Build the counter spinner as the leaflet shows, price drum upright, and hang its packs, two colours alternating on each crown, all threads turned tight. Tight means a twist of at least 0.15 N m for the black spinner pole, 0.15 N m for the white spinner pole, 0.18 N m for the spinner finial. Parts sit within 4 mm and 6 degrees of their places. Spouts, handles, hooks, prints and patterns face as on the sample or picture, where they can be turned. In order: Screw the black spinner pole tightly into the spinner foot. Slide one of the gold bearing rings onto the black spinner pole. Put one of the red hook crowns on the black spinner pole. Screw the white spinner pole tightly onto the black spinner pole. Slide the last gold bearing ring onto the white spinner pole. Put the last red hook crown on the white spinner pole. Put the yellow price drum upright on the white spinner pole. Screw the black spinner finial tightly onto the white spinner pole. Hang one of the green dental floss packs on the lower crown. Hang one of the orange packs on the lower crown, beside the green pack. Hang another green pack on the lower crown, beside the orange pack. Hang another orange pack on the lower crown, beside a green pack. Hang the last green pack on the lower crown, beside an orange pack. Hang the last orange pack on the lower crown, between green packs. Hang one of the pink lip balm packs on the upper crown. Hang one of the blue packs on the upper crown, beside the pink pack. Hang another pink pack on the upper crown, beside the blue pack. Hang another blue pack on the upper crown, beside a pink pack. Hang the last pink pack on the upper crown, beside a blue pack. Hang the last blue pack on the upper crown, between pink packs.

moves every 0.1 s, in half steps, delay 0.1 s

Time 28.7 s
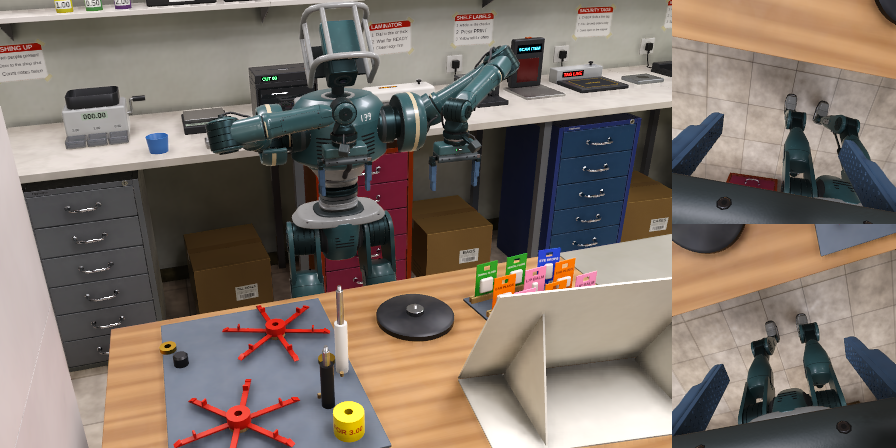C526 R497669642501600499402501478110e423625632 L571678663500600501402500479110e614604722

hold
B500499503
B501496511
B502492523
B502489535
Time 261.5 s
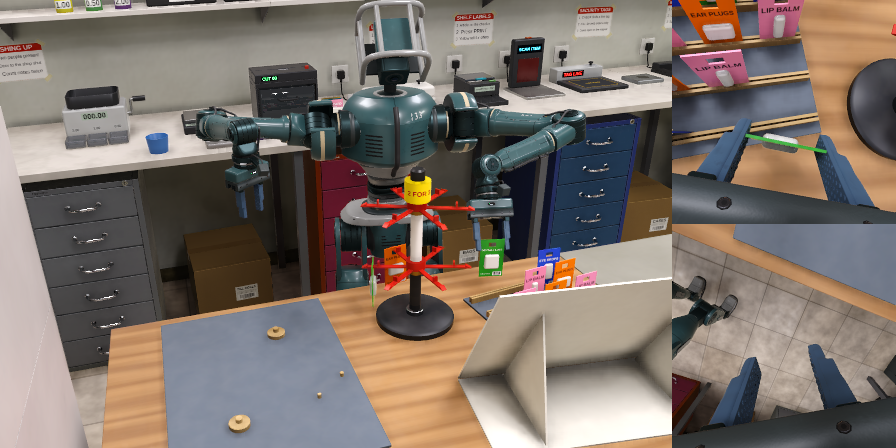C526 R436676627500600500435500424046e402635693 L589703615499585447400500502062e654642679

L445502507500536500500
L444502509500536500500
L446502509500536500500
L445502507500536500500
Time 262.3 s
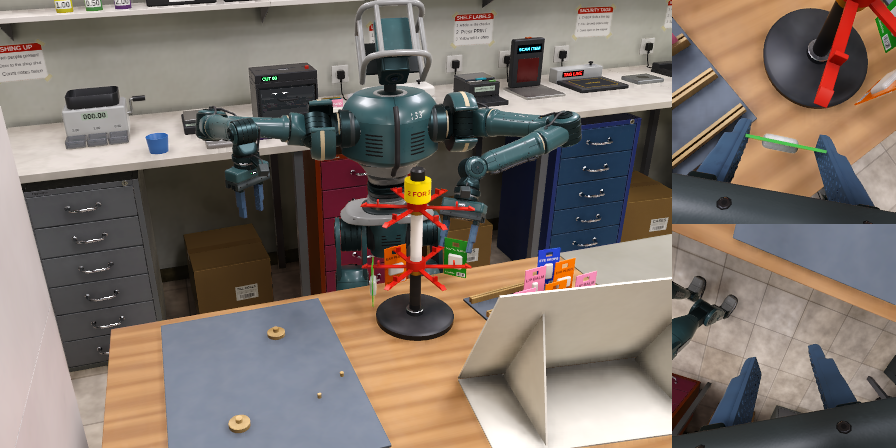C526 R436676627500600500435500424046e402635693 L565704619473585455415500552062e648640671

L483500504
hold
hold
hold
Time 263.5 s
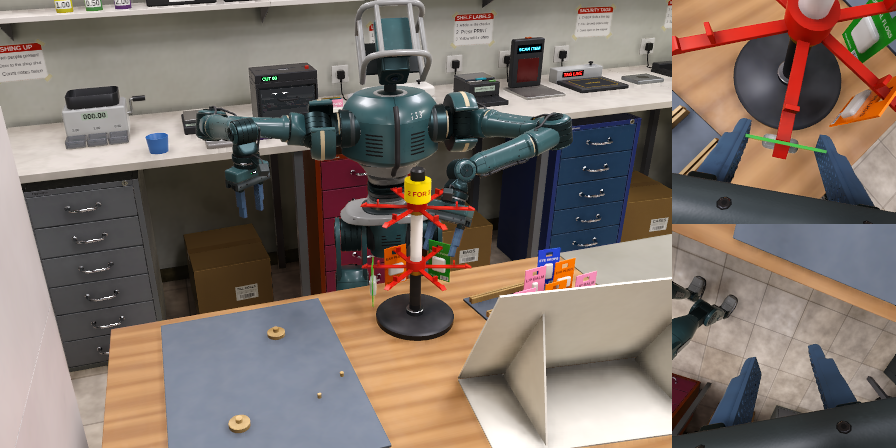C526 R436676627500600500435500424046e402635693 L554702611469585458420500559062e639639663

L488510500500488500500
L485506504500482500500
L481502507498476502500
L478500511498472502500
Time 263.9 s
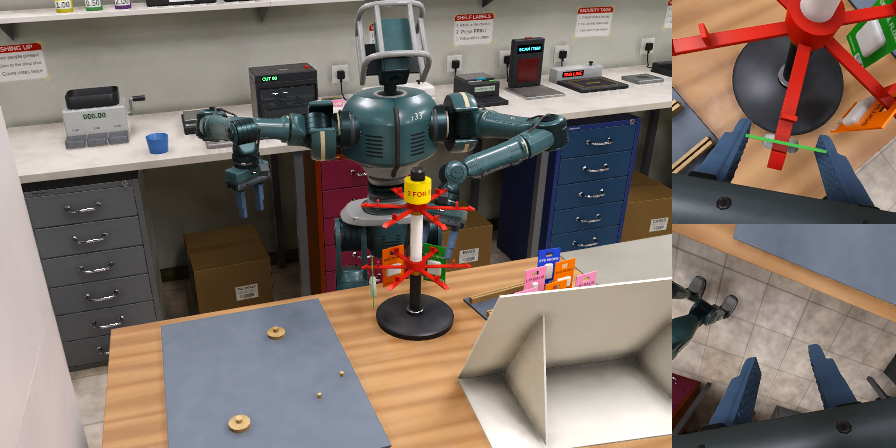C526 R436675627500600500435500424046e402636693 L551703611474585455414500550062e635639660

L474500513500468500500
L472500510500466500500
L471500508500464500500
L469500506500464500500
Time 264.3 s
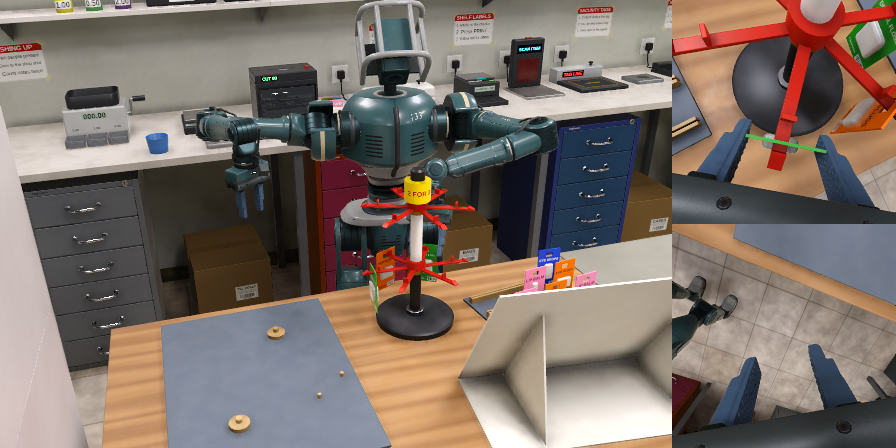C526 R436676627500600500435500424046e402636693 L545704613485585450404500528062e627639655

L469502506500464502500
L469500504500464502500
L469496502500464500500
L468494500500466500500
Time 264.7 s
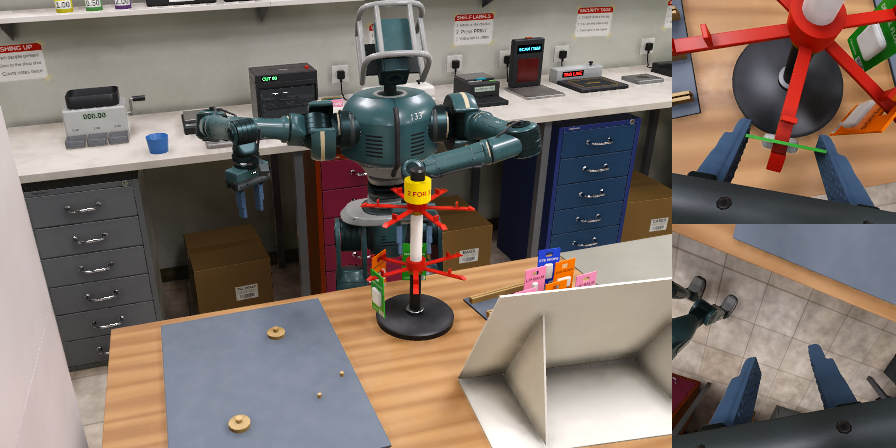C526 R436676627500600500435500424046e402636692 L539704614499585448400499501062e614640650

L470494498498466500500
L470496496498464500500
L471498494500466500500
L473498492500468502500
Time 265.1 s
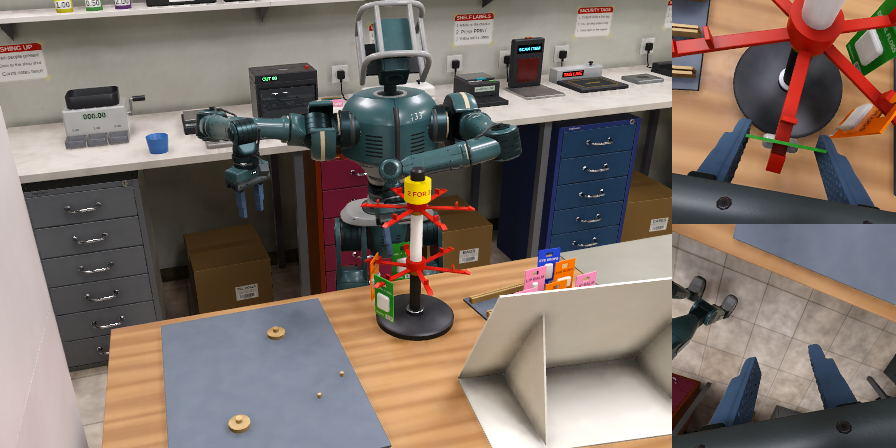C526 R436676627500600500435500424046e402636692 L532703614513585449403500475062e600640646

L479500493500474502500
L485500494500482500500
L492500497500490500500
hold
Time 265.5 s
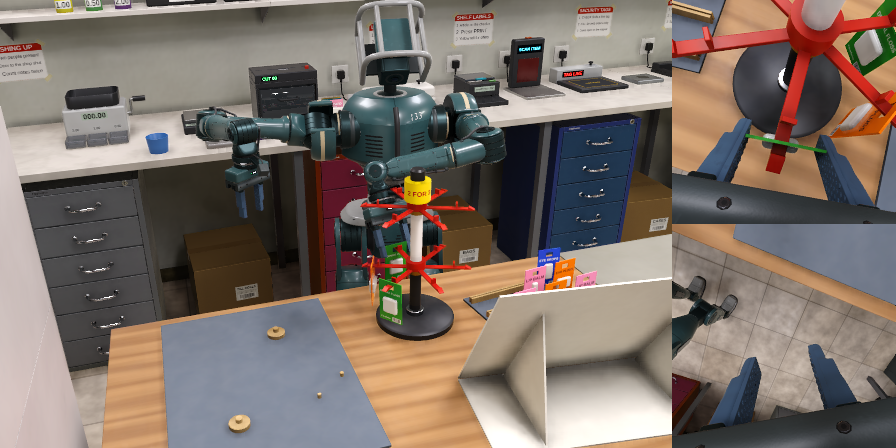C526 R436676627500600500435500424046e402636693 L528703612521585453409500459062e590642646

hold
L500500500500502500500
L502502500500504500500
L502502500500506500500
L502502500500506500500
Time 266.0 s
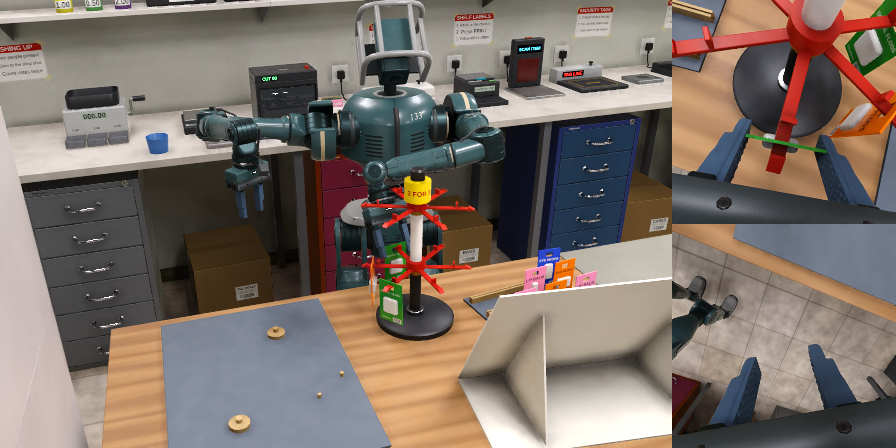C526 R436676627500600500435500424046e402636693 L528703612521585452409500459062e590642646

L504500501500504500500
L504500499500504500517
hold
L500502500
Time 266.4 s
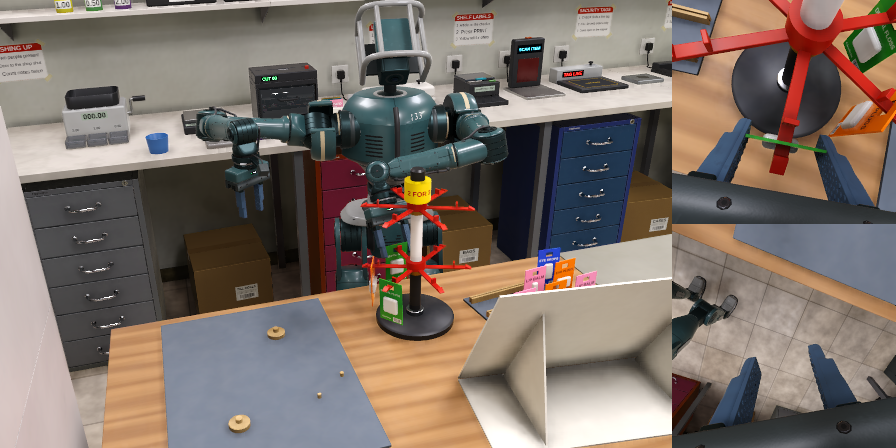C526 R436676627500600500435500424046e402636693 L529703612519585452407499463062e592642646

hold
L497500506
L491492525
L485486548
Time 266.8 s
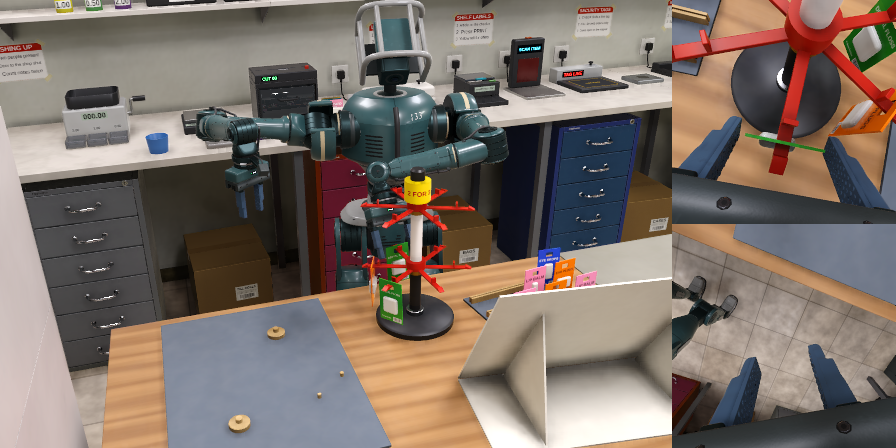C526 R436676627500600500435500424046e402636693 L529703613519585452407499463079e592642646

L495484566
L512486572
L548492561
L581498543500500500497
